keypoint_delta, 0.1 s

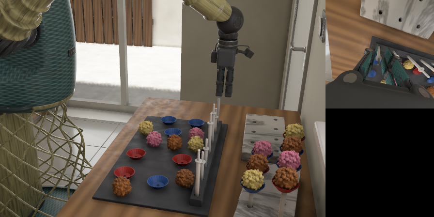R 207 474 1245, -1 100 0, -23 0 -97, 22. Base. Camera 627, 0 40 92, 100 0 0

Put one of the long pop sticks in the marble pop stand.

R500503499500500501500501501
